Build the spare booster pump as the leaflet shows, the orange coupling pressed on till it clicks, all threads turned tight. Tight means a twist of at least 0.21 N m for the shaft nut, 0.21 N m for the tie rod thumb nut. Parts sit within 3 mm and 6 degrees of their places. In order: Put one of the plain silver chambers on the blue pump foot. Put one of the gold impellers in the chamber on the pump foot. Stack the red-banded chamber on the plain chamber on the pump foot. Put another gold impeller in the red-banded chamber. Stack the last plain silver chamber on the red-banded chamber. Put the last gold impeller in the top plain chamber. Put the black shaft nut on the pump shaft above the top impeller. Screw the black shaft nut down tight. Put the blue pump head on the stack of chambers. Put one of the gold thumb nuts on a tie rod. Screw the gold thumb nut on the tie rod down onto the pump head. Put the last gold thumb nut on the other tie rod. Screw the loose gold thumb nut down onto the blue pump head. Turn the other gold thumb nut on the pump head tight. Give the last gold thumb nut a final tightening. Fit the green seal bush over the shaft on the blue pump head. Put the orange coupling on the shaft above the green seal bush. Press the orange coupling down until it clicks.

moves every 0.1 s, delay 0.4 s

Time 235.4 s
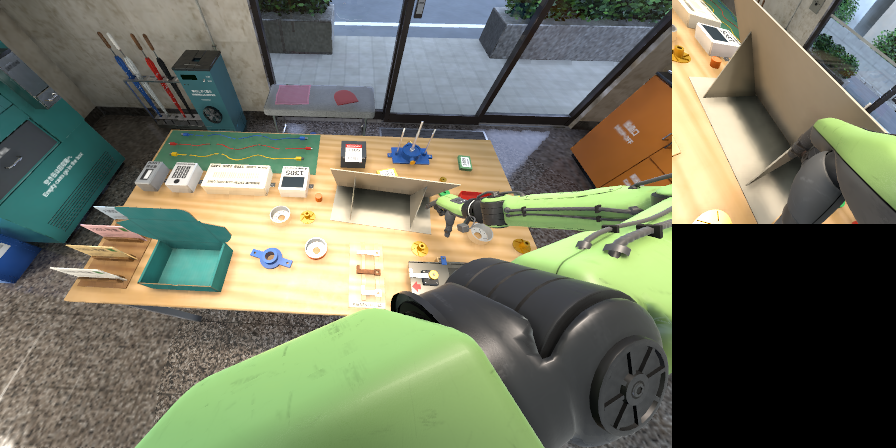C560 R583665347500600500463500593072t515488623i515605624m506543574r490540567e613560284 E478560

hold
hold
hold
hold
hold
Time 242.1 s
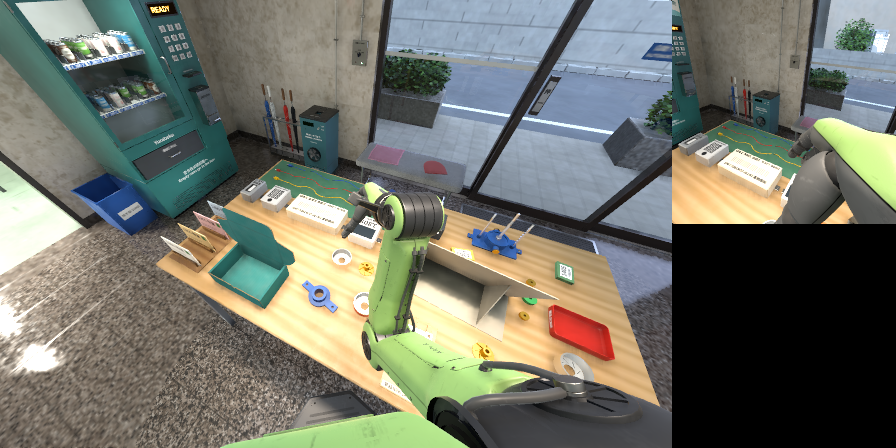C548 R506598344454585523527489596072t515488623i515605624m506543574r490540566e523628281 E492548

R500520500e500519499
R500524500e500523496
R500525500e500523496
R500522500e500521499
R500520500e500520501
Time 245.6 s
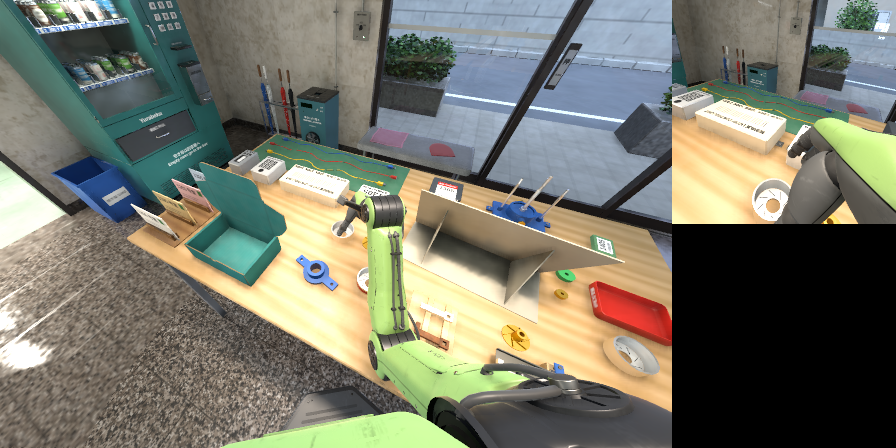C548 R504627368457589517530496595072t515488623i515605624m506543574r490540566e527630278 E492548

R500525514
R501520505500501500500
R501511501
R501504500
hold
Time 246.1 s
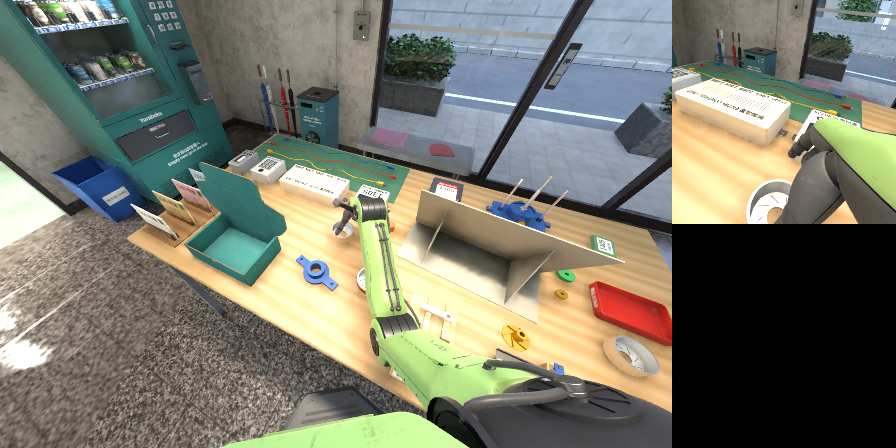C549 R503645381458590514531500595072t515488623i515605624m506543574r490540566e528628283 E492548

R500500500
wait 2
R500505500
R501511500
R501515500
R501515500
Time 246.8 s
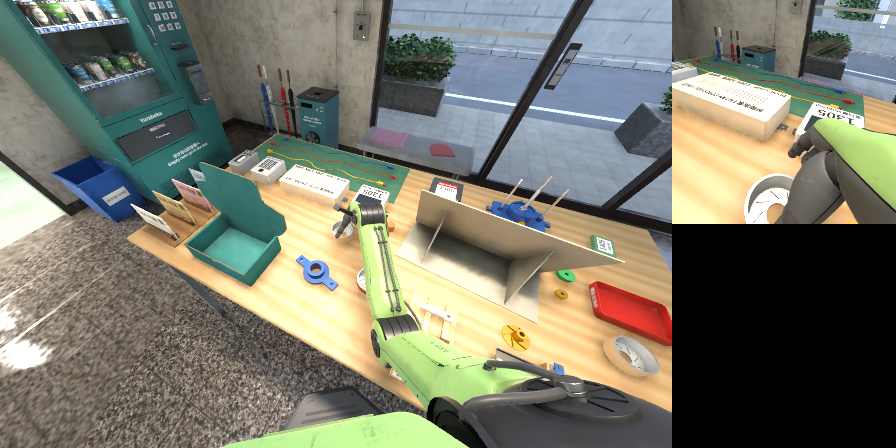C548 R503648382458590514532500595072t515488623i515605624m506543574r490540566e528628282 E492548

R501514500
R501512500500501500500
R500507500
R500502500500500500500
hold
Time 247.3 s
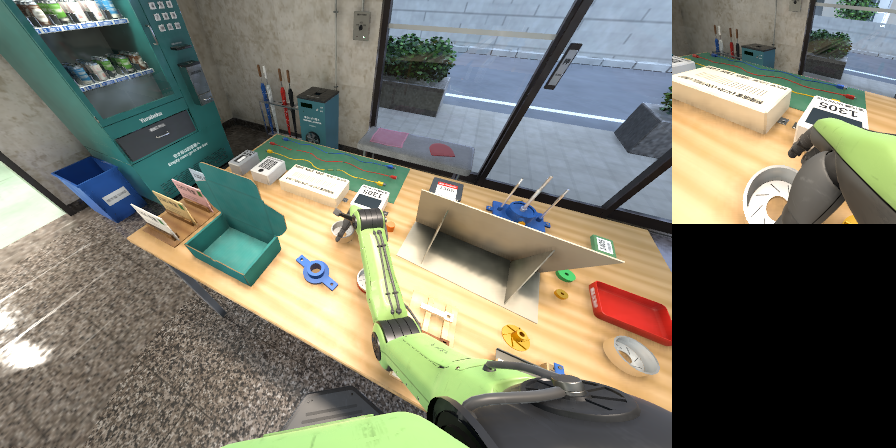C548 R503654382459590514532500595072t515488623i515605624m506543574r490540566e529629281 E492548

hold
Rt500503501i500492502
Rt500505502i500490502
Ri500491501
Rt500505501i500495500
Rt500505500i500496500
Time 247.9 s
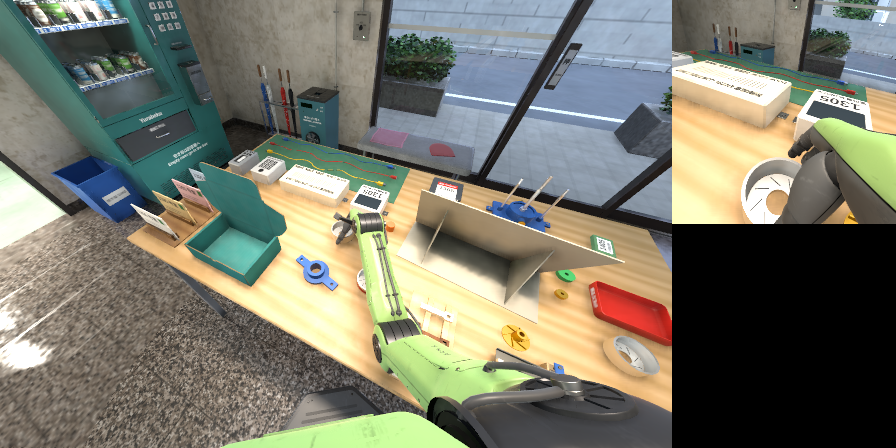C548 R503657382458590514532500595070t515488623i515604624m506543574r490540566e529630280 E492548

Ri500501500
Rt500504500i500501500
Rt500504500
Rt500502500
Rt500507501i500492501r500500499
Rt500515501i501483501m500500497r500500497
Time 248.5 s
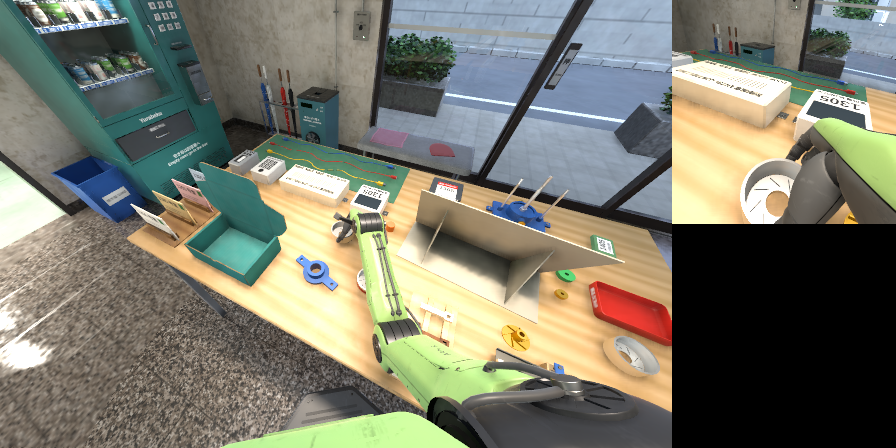C548 R503657382458590514532500595057t515497624i515595625m506543574r490540566e529630280 E492548

Rt500523501i501476501
Rm500500497r500500497
Rt501523500i501477500m500500497r500500497
Rm500500497
Rm500500497r500500497
Rm501500497r500501497
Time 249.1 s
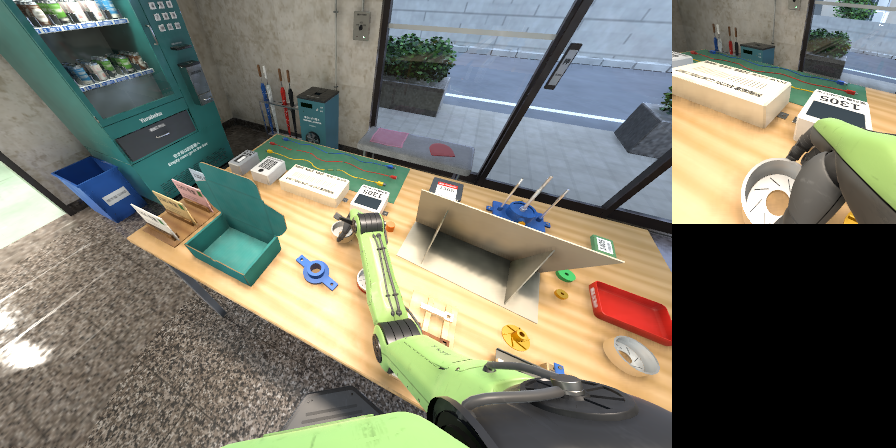C548 R503657382458590514532500595052t515501625i515593626m506543571r490540563e529630280 E492548

R500499500
R500490500m500500497r500501497
R500478502
R504466509500501500500
R508459516500503500500m500501498r500501499
R511455523500504500500
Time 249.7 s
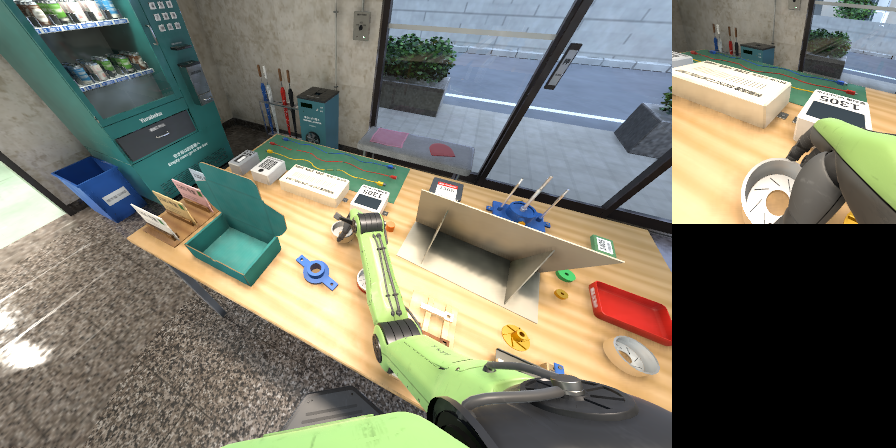C548 R503657382459590514532500595052t515501625i515593626m507544566r490541558e529630280 E492548

R513455527500505500500
R514455529500505500500
R513454528500505500500
R514453528501504500500
R514454528501504500500
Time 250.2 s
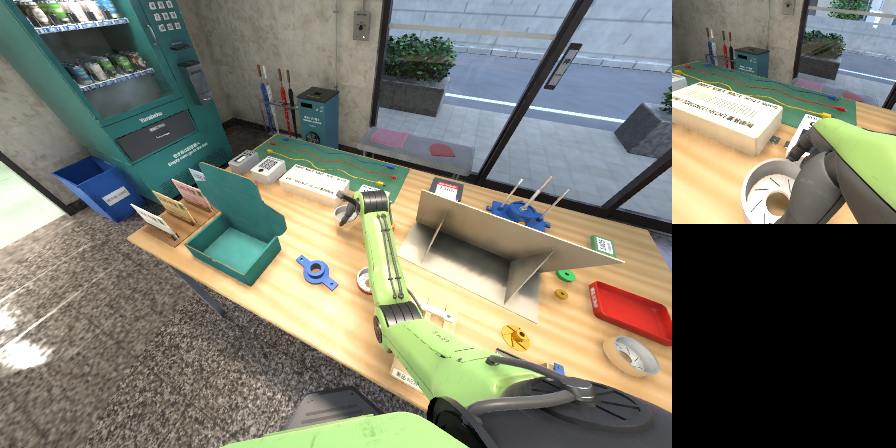C548 R507637390459590516537500593053t515501625i515593626m506544563r490542556e531621293 E492548

R514455528500504500500
R513458526500504500500
R511466520
R508475514501502500500
R505486507
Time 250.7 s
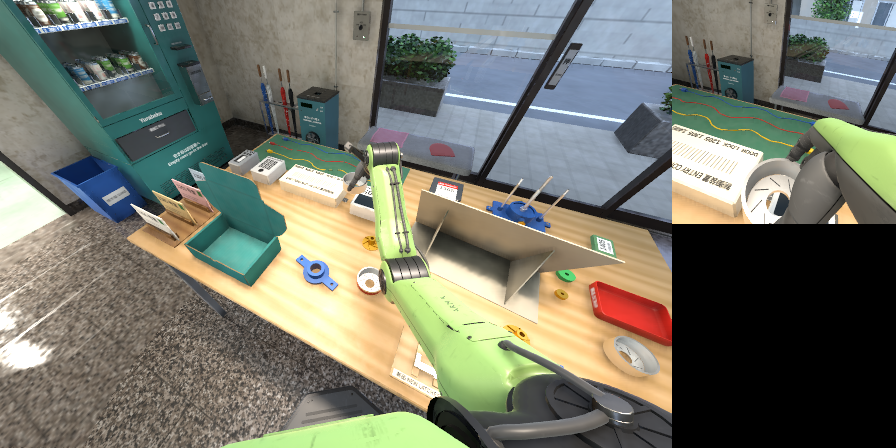C548 R514612406461590519544500590053t515501625i515593626m506545563r490542556e533602311 E492548

R502494502
hold
hold
B498500500
B491500500
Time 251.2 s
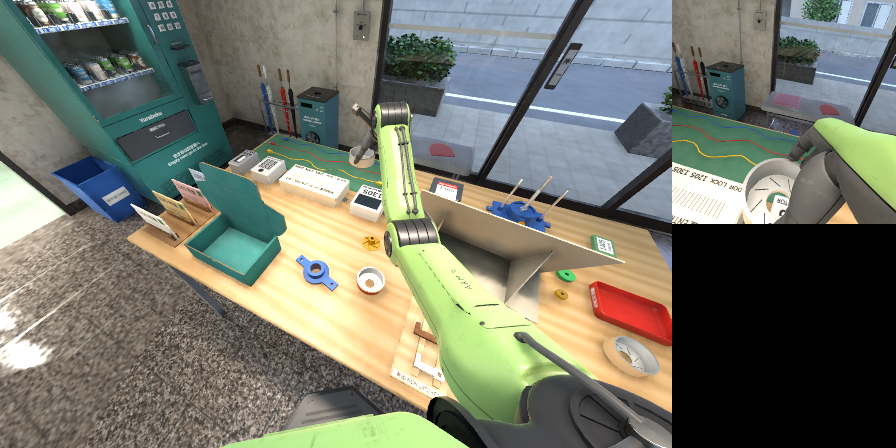C548 R519599414461590521548500588053t515501625i515593626m506545563r490542556e534591317 E492548

B481500500
Rt503523500r500501500 B470500500
B461500500
B452500500
B445500501
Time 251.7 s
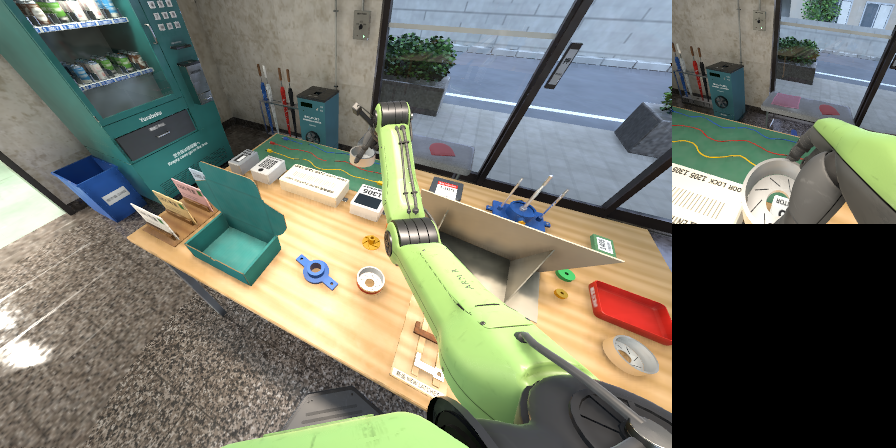C549 R519599414461590521548500588053t515501625i515593626m506545563r490542556e534591315 E492548

B440500501
B437500501
B434500500
B433500500
B435500500
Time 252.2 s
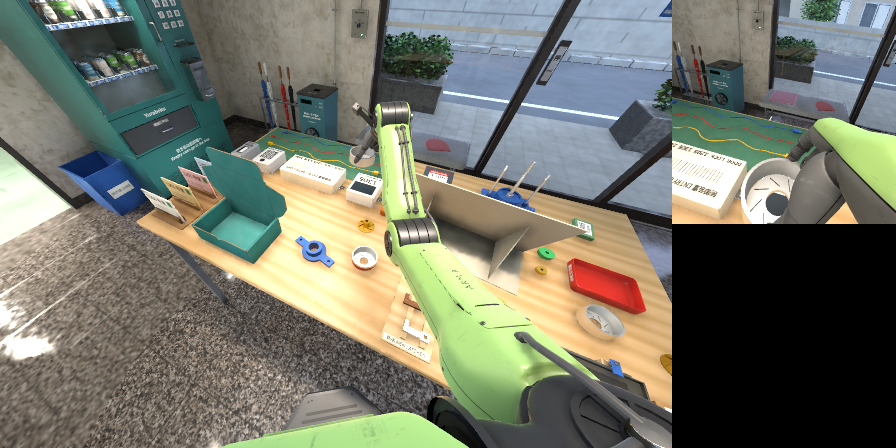C549 R519599414461590521548500588053t516501625i515592626m506545563r490543556e535591313 E492548

B439500501
Rt500523500 B444500501
B450500501
B458500500
B467500500
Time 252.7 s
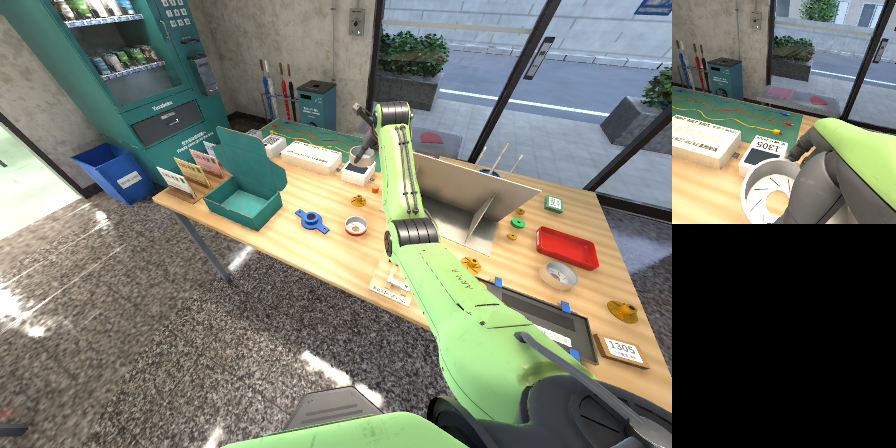C548 R519599414461590521548500588053t516501625i515592626m506545563r490543556e534591315 E492548

B476500500
B487500500
B496500499
B501500496
B501500490
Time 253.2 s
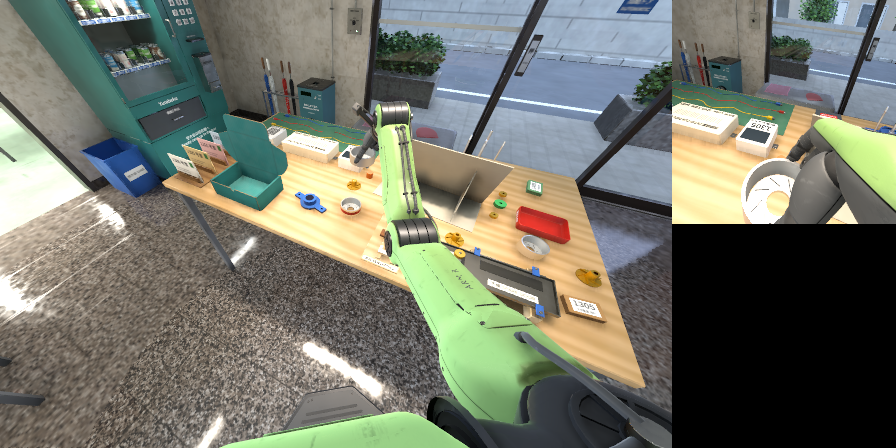C548 R519599415461590522548500588053t515501625i515593626m506545563r490543556e534591317 E492548

B500500484
B500500478
R501498498500500500500 B500500473
B500500468
B500500464
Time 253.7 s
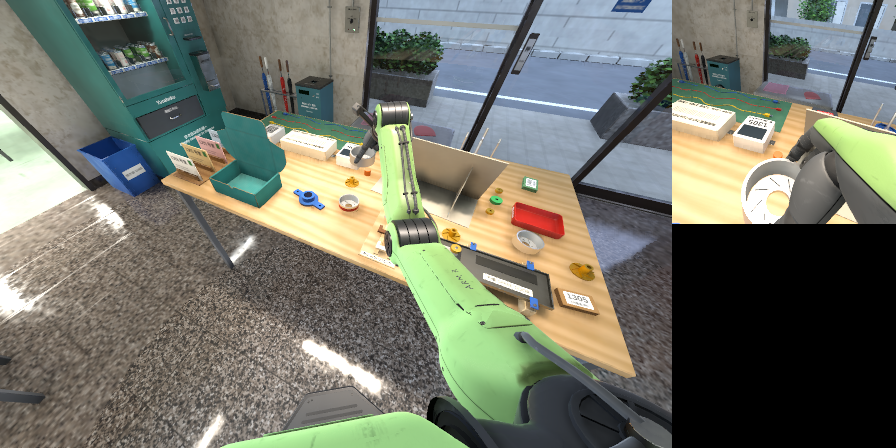C549 R519599414461590521548500588053t515501625i515593626m506545563r490543556e535591316 E492548

B500500459
R501498499t502523500 B500500454
B500500450
B500500445
B500500441
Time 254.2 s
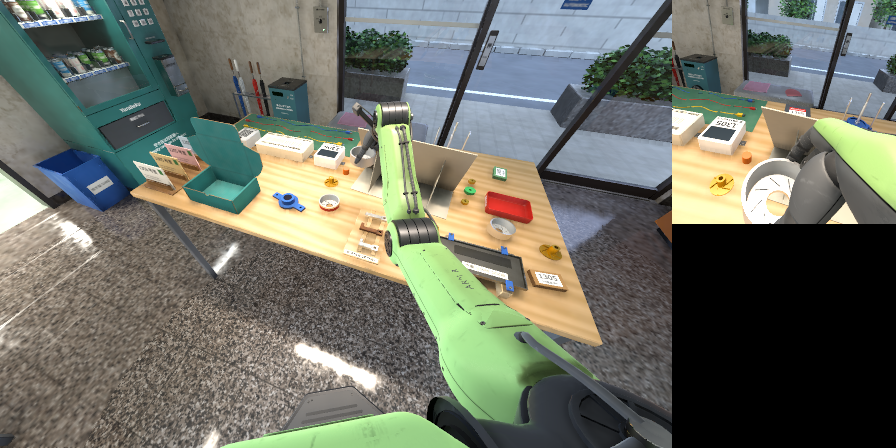C549 R519599414461590521548500588053t515501625i515593626m506545563r490543556e536591316 E492548

B500500437
R501498499 B500500434
B500500431
R501498499500500500500 B500500428
R500499499 B500500425
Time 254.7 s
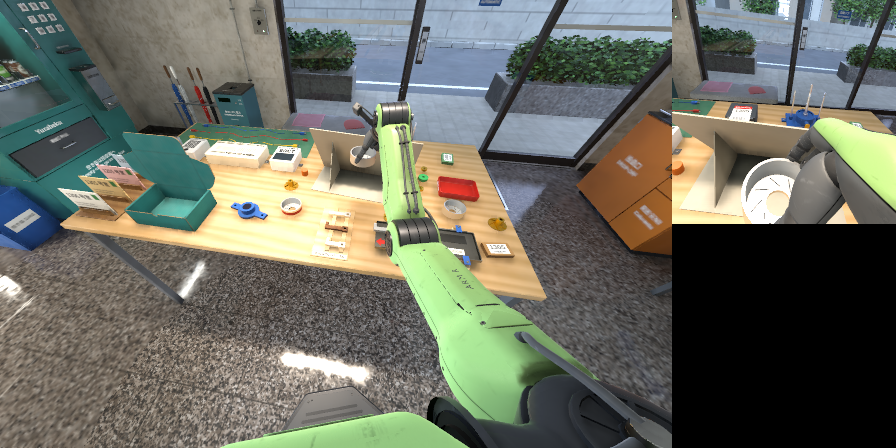C549 R519599414461590521548500588053t515501625i515593626m506545563r490543556e537591316 E492548

B500500422
B500500420
B500500418
B500500417
B500500416
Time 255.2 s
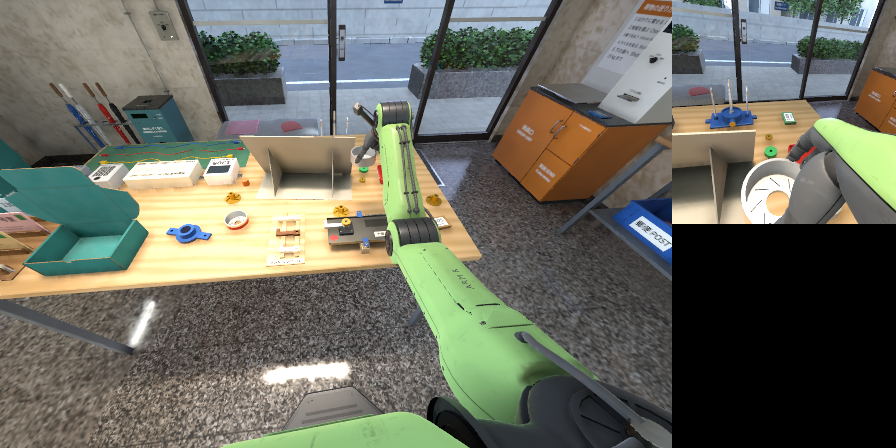C549 R519599414462590521548500588053t515501625i515593626m506545563r490543556e537591316 E492548

R501498499 B500500415
B500500414
B500500414
B500500415
B500500416
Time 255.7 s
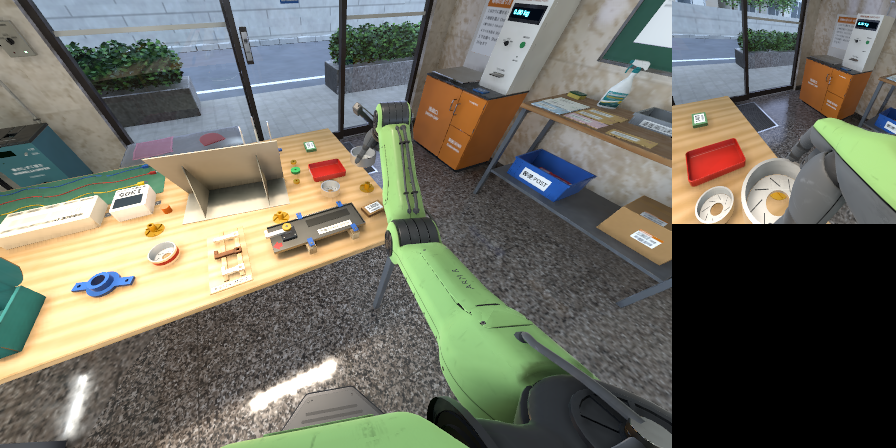C549 R519599414462590521548500588053t515501625i515593626m506545563r490543556e538591316 E492548

B500500417
B500500418
R500499499 B500500420
B500500422
B500500424
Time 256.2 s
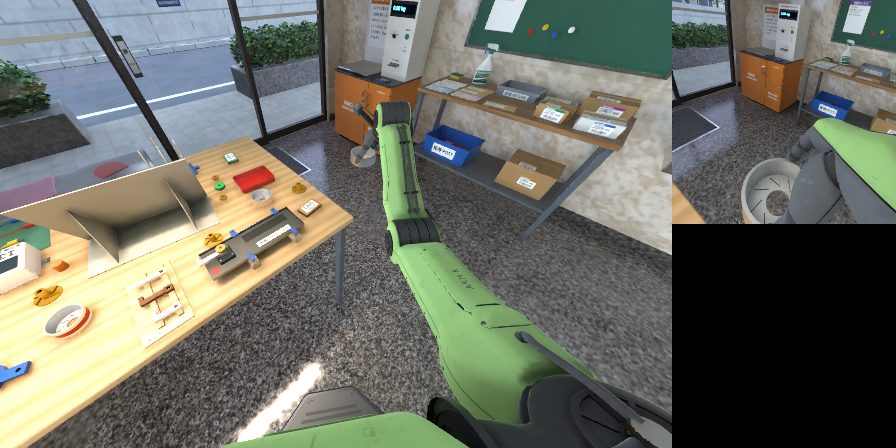C549 R520599414462590521548500588053t515501625i515593626m506545563r490543556e538591316 E492548

B500500427
B500500430
B500500434
B500500437
B500500441
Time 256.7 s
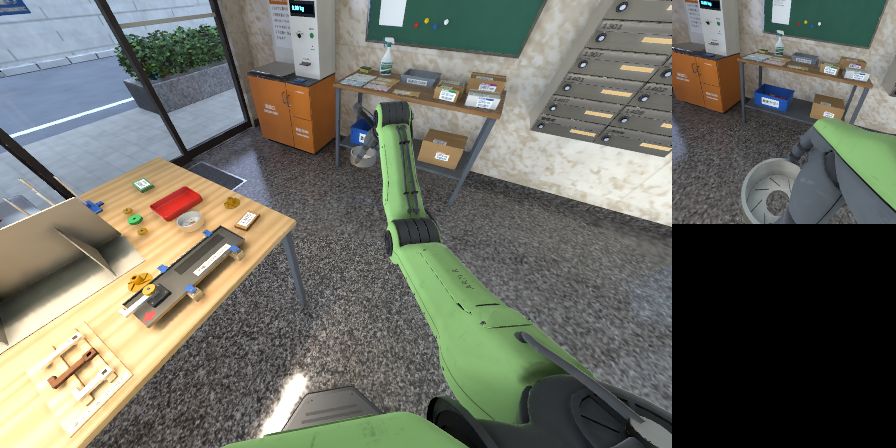C549 R519599414462590521548500588053t515501625i515593626m506545563r490543556e537591316 E492548

R499498499 B500500445
B500500450
B500500454
B500500459
R500499500 B500500464
